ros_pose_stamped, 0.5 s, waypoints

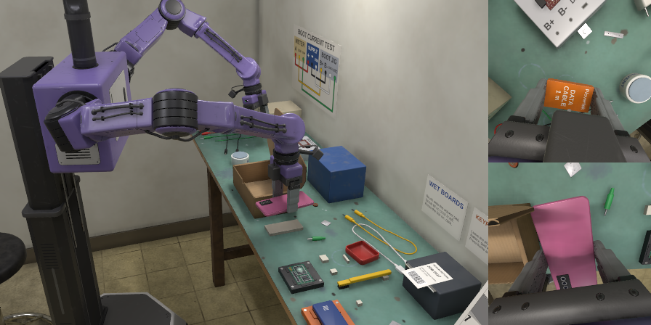R 583 -177 92, 0 0 -100, 38 -92 0, 72. L 551 374 91, 21 -16 -97, -61 -79 0, 69. Base. Camera 444 -1313 779, 2 89 -45, 100 -3 -1
right_pose: {position: {x: 0.5826, y: -0.1772, z: 0.0923}, orientation: {x: 0.981, y: 0.195, z: 0.000, w: 0.001}}
right_gripper: {position: 0.0719}
left_pose: {position: {x: 0.5507, y: 0.3739, z: 0.0913}, orientation: {x: 0.939, y: -0.318, z: 0.124, w: 0.041}}
left_gripper: {position: 0.0689}
base: {forward: 0.0000, left: 0.0000, turn_left: 0.000}

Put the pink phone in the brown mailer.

right_pose: {position: {x: 0.5258, y: -0.2222, z: 0.1045}, orientation: {x: 0.923, y: 0.384, z: -0.002, w: -0.002}}
right_gripper: {position: 0.0701}
left_pose: {position: {x: 0.4971, y: 0.3220, z: 0.1123}, orientation: {x: 0.878, y: -0.461, z: 0.116, w: 0.064}}
left_gripper: {position: 0.0671}
